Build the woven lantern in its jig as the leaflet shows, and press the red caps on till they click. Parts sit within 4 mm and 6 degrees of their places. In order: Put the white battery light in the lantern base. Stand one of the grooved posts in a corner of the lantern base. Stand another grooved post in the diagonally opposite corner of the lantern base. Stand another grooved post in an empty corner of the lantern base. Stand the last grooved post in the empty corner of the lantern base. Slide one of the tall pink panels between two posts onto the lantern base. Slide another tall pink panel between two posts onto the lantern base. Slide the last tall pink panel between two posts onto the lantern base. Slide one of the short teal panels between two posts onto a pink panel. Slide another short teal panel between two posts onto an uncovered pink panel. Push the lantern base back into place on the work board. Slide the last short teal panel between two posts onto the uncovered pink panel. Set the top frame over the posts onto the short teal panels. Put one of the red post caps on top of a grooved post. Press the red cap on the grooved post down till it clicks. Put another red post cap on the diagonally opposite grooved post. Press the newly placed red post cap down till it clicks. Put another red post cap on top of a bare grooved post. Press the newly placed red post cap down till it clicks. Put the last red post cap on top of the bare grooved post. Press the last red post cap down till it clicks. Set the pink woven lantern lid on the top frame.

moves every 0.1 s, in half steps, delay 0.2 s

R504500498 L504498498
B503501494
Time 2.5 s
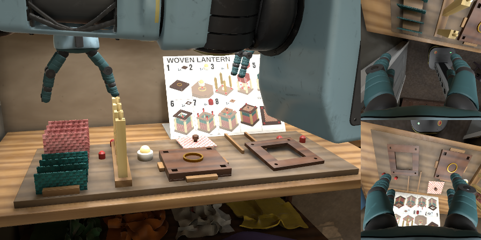C517 R551539484500600500407500462112t519434631i519566631m481566631r481434631e623464464 L449542430500600500593500538111t519566631i519434631m481434631r481566631e442498354

B511502480
B521503462
B529504449
B533505443
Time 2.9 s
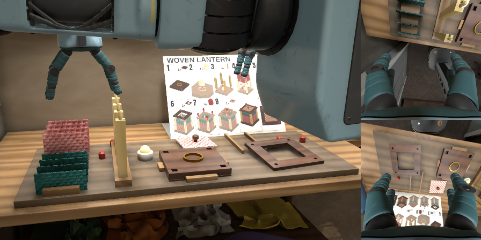C517 R555538487500600501406500466112t519434631i519566631m481566631r481434631e624464464 L450541436500600501594500534111t519566631i519434631m481434631r481566631e441498359

B531505445
B525504454
B517503470
B507501488
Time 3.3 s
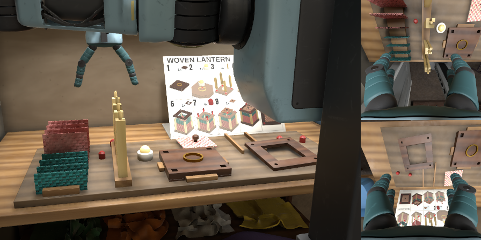C517 R568540502500600500402500482112t519434631i519566631m481566631r481434631e633464466 L456542470500600499598500518111t519566631i519434631m481434631r481566631e435498393

hold
hold
hold
hold
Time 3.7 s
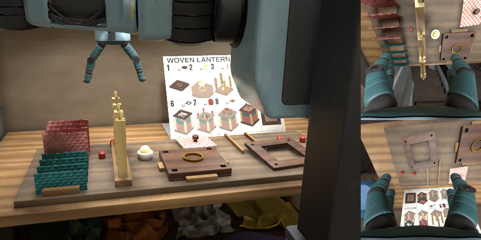C517 R571539503500600500401500486112t519434631i519566631m481566631r481434631e636464466 L459541475500600500599500514111t519566631i519434631m481434631r481566631e434498403

hold
hold
hold
hold
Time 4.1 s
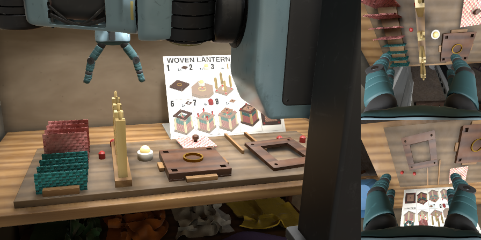C517 R571539504500600500401500486112t519434631i519566631m481566631r481434631e636464467 L459542476500600500599500514111t519566631i519434631m481434631r481566631e434498404

hold
hold
hold
hold
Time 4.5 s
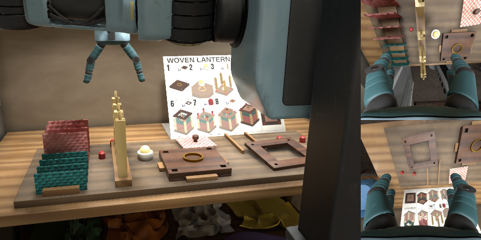C517 R571539504500600500401500486112t519434631i519566631m481566631r481434631e636464467 L459542475500600500599500514111t519566631i519434631m481434631r481566631e434498403

hold
L505496496
hold
hold
hold
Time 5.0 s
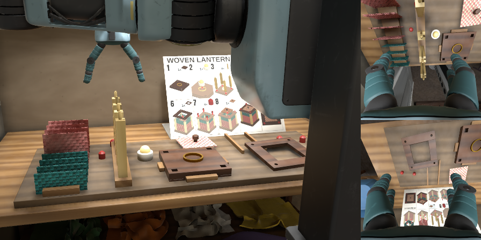C517 R571539504500600500401500486112t519434631i519566631m481566631r481434631e636464467 L459542475500600500599500514111t519566631i519434631m481434631r481566631e434498404

R504496494500488500500 L507488501501512502500
R506500484500474500500t500506500i500494500m500494500r500506500 L513482505501526502500t500494500i500506500m500506500r500494500
R510528469500448500500t500512500i500488500m500488500r500512500 L523492511500554504500t500488500i500512500m500512500r500488500
R515564457501422502500t500512500 L533512518499580507500t500488500i500512500m500512500r500488500
R518594448503402501500t500511500i500489500m500489500r500511500 L540528523497598508500t500489500i500511500m500511500r500489500
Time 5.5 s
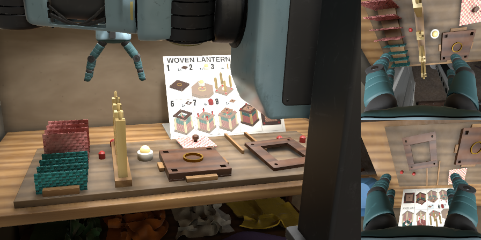C517 R571539503500600500402500480112t519435631i519565631m481565631r481435631e636464467 L459540475500600500600500509111t519565631i519435631m481435631r481565631e434498404

R519608441503390501500t500511500i500489500m500489500r500511500 L542536524495608509500t500489500i500511500m500511500r500489500
R519614436502386499500t500511500i500489500m500489500r500511500 L543538526495610509500t500489500i500511500m500511500r500489500
R518616434502384499500t500511500i500489500m500489500r500511500e507546521 L542540524495610509500t500489500i500511500m500511500r500489500e512498545
R518618434502382499500t500511500i500489500m500489500r500511500e504552522 L537542522494600507500t500489500i500511500m500511500r500489500
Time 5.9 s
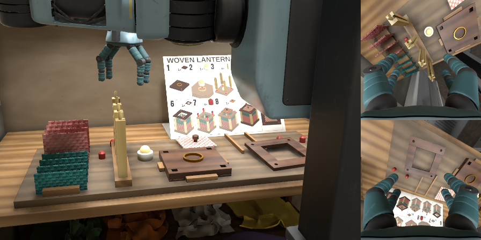C517 R574552495500600501424501435085t519450631i519551632m481551632r481449632e640469469 L465544479496600500591504459085t519550631i519448631m481448631r481552631e435497410

R518616434502384499500t500511500i500489500m500489500r500511500e509568524 L533544518494586507500t500489500i500511500m500511500r500489500
R517612437502388499500t500504500i500489500m500489500r500511500e514584525 L526556514494570505500t500490500i500511500m500511500r500489500
R515602442502400499500t500505500i500496500m500496500r500504500e512584521 L523572511495556504500t500495500i500505500m500505500r500495500
R513586457502424499500i500495500m500495500r500505500e511576515 L521596512495554504500t500497500i500505500m500505500r500495500
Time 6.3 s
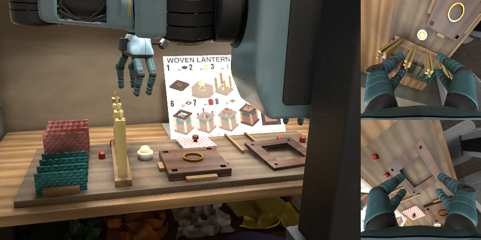C517 R576572485500600502481502402059t519463631i519539632m481539632r481461632e642478472 L471551483491600500553505415060t519537631i519461631m481461631r481539631e437498417

R509568472500452500500t500507499i500492499m500492499r500508499e507564510 L521616512495556504500t500496499i500505499m500505499r500495499
R504542485500476500500t500501499i500498499m500498499r500502499e507542506 L521624512494558505500t500492498i500511498m500511498r500489498
Rt500501500i500499500m500499500r500501500 L520620510494554505500t500498499i500504499m500504499r500496499
Rt500499500 L517600508497540504500t500502500i500499500m500499500r500501500
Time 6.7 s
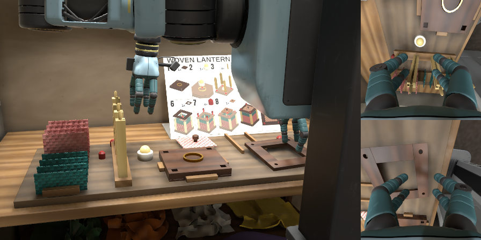C517 R578587477499600502529502404047t519468631i519532632m481532632r481468632e643491475 L474565486488599500522503403047t519531631i519468631m481468631r481532631e439501422

Ri500501500m500501500r500499500 L512574503498526501500
L506544499t500503501
hold
hold
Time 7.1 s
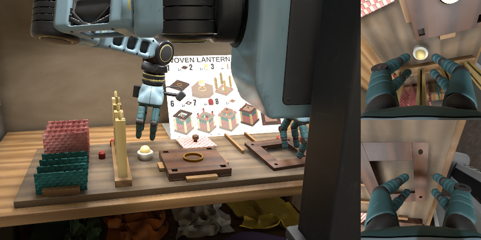C517 R578590477499600502533502406045t519469631i519531631m481531631r481469631e644494476 L477583488486599500497500400042t519529630i519471631m481471631r481529631e442506428

hold
hold
hold
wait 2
R503498496
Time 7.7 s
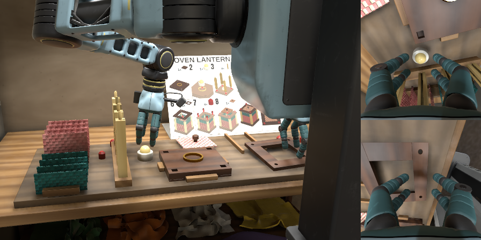C517 R578590477499600502532502405045t519469631i519531631m481531631r481469631e644494476 L477586488486599500495500400045t519531631i519470631m481470631r481530631e442507428

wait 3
R502500499
hold
hold
L499516498
L497532499
L496542500501500502500
L494542501
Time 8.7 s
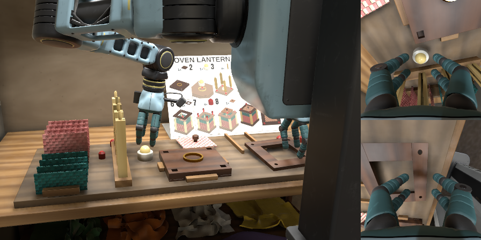C517 R579590477499600502532502405045t519469631i519531631m481531631r481469631e644494475 L477586488486599500495500400045t519531631i519470631m481470631r481530631e442507428

L496540500
L495536498
L496524497
L499512498
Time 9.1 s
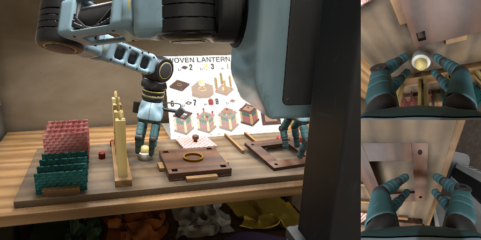C517 R579590477499600502532502405045t519469631i519531631m481531631r481469631e644494475 L476594488485599500495500400045t519531631i519470631m481470631r481530631e443510430

hold
Lt500494500i500506500m500506500r500494500
Lt500497500i500503500m500503500r500497500
Lt500490498i500515497m500515497r500485497
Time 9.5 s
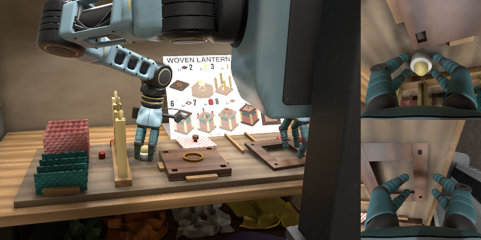C517 R579590477499600502532502405045t519469631i519531631m481531631r481469631e644494475 L475597488485599501495500400045t519531631i519470631m481470631r481530631e444511430

Lt500495500i500505500m500505500r500495500
Lt500495500i500504500m500504500r500496500
Lt500500501
Lt500492497i500513496m500513496r500486496
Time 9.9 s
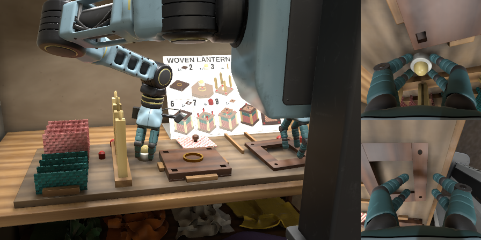C517 R579590477499600502532502405045t519469631i519531631m481531631r481469631e644494475 L475597488485599501495500400028t519523630i519479630m481478630r481522630e444511430

Lt500486494i500523491m500523491r500477491
Lt500487495i500521492m500521492r500479492
Lt500490496i500518493m500518493r500482493
Lt500491498i500517494m500516494r500483494
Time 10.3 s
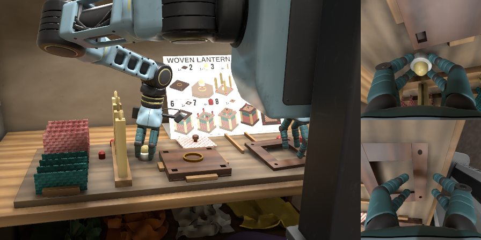C517 R579590477499600502532502405045t519469631i519531631m481531631r481469631e644494475 L475597488485599501495500400023t519520630i519480630m481480630r481520630e444511430

Lt500492497i500516494
Lm500515494r500484494
Lt499492498i500515495m500514495
Lt499493498r500485495
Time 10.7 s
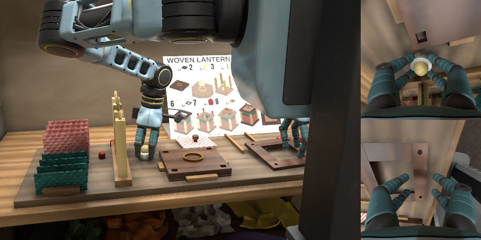C517 R579590477499600502532502405045t519469631i519531631m481531631r481469631e644494475 L476597488485599501495500400023t519520630i519481630m481481630r481520630e444511430

L503488496
L505470497
L508448498e493474494
L510430498499500498500
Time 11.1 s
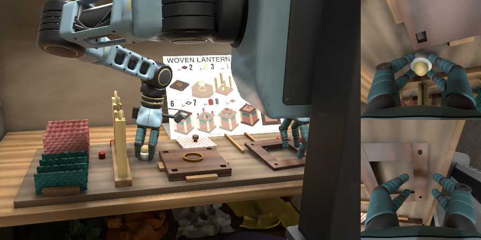C517 R579590477499600502532502405045t519469631i519531631m481531631r481469631e644494475 L476597488485599501495500400023t519520630i519481630m481481630r481520630e444511430

L526434490499504498500
L553456477499510498500t500491497i500517494m500516494r500482493
L583478466500518500500t500489497i500519493m500518493r500480492
L608490456500524500500t500488495i500521491m500521491r500478490
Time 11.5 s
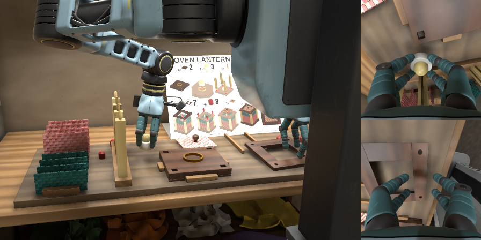C517 R579590477499600502532502405045t519469631i519531631m481531631r481469631e644494475 L477587488486599501494500400023t519520630i519481630m481481630r481520630e442507429

L620496451500528500500t500488496r500478491
L624498449500530500500t499493498i500513495m500513495r500486495e534506550
L609504454500526500500t499493498i500516494m500515494r500484494e536506549
L581510465500518500500i500515495m500514495r500485495
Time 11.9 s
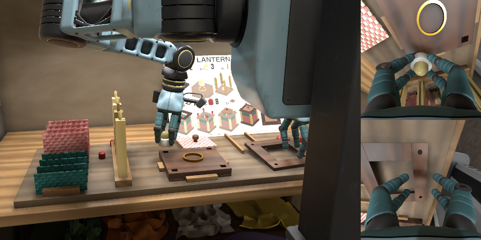C517 R579590477499600502532502405045t519469631i519531631m481531631r481469631e644494475 L493584482486599503482500402022t519519629i519481630m481481630r481519630e445508433

L549514477500512500500t500491497i500517494m500516494r500482493
L525510486t500490497i500518493m500517493r500481493
hold
hold
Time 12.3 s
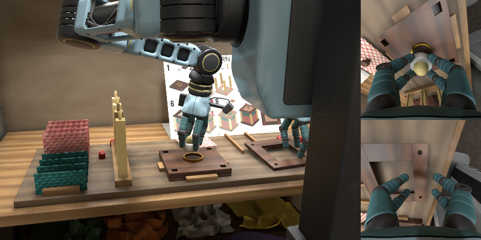C517 R579590477499600502532502405045t519469631i519531631m481531631r481469631e644494475 L508586476486599505470500404023t519520630i519481630m481481630r481520630e450509440

L501500497499500498500t499494498i500513495m500512496r500486495
hold
hold
hold
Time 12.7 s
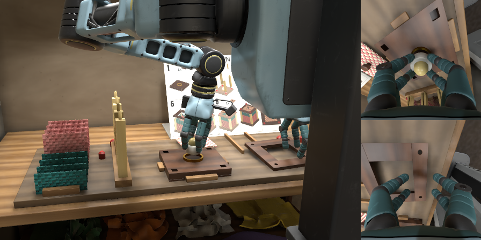C517 R579590477499600502532502405045t519469631i519531631m481531631r481469631e644494475 L509587475486599505469500405023t519520630i519481630m481481630r481520630e451509440

hold
hold
Lt500493498i500514495m500513495r500485495
hold
L497498499
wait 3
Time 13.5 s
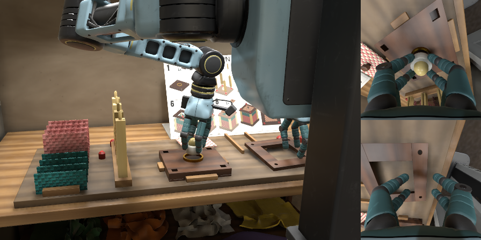C517 R579590477499600502532502405045t519469631i519531631m481531631r481469631e644494475 L509587475487599504469500405023t519520630i519481630m481481630r481520630e451509440

hold
L502502499
L500506500501500497500
L499512498500500496500
L497514499499500494500
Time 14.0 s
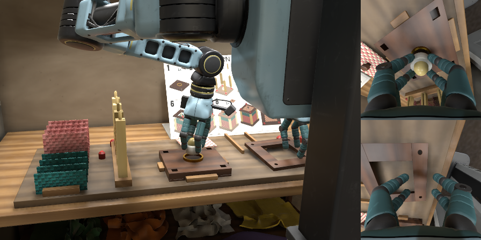C517 R579590477499600502532502405045t519469631i519531631m481531631r481469631e644494475 L509587475487599504469500405023t519520630i519481630m481481630r481520630e451509440

L499514498499500494500
L499514498
L499514498
L499514498
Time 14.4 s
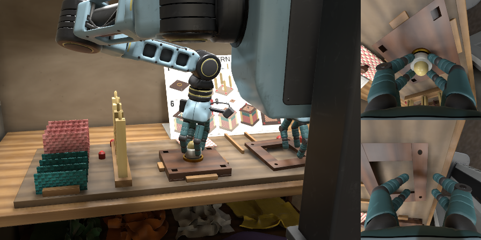C517 R579590477499600502532502405045t519469631i519531631m481531631r481469631e644494475 L508589475490599504469501405023t519520630i519481630m481481630r481520630e450510439

L501514497
L501514497
L501512497
L501498497t499492498i501517494m501516494r501482493
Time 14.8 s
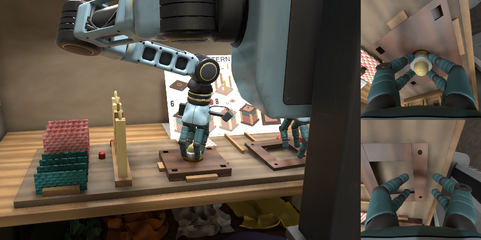C517 R579590477499600502532502405045t519469631i519531631m481531631r481469631e644494475 L508591475491599504469501405023t519520630i519481630m481481630r481520630e450511439

Li501517494m501516494r501482493
Li501517494m501516494r501482493
Lm501516494r501482493
hold
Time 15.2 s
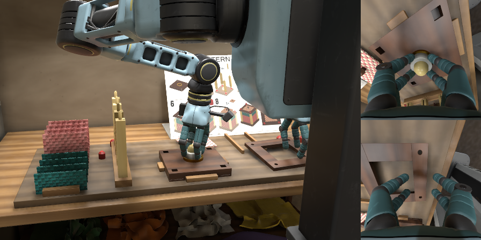C517 R579590477499600502532502405045t519469631i519531631m481531631r481469631e644494475 L508591475491599504469501405023t519520630i519481630m481481630r481520630e450512439

hold
Lt500496499i500508497m500508498r500491497
Lt501500500i500499500m500501500r500499500
Lt500502500i500498500m500498500r500502500
Lt500504500i500496500m500496500r500504500
Lt499505500i500496500m500496500r500504500
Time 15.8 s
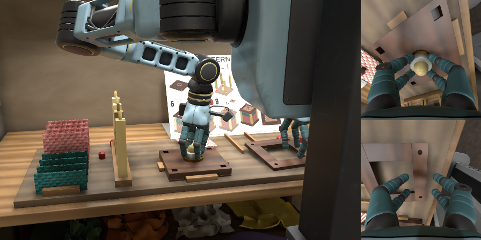C517 R579590477499600502532502405045t519469631i519531631m481531631r481469631e644494475 L508591475491599504469501405025t519521630i519479630m481480630r481521630e450512439

hold
Li500497500m500497500r500503500
Lt500502500i500497500m500497500
Lt500502501i500497501m500497501r500503501
Lm500497501
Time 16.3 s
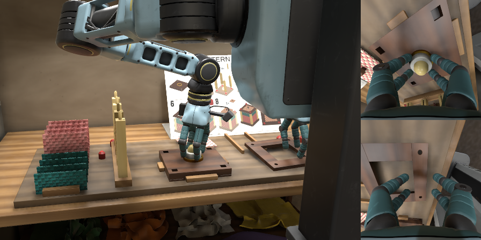C517 R579590477499600502532502405045t519469631i519531631m481531631r481469631e644494475 L508591475491599504469501405035t518526630i519475630m481475630r481526630e450512438

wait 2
L500476500
L496450502500502500500t500499500i500501500m500501500r500499500
L477420513497512499500t500495499i500508499m500508499r500492499
L454400528497524499500t500497500i500503500m500502500r500497500
L426398545495540498500t500493499i500510498m500510498r500490498
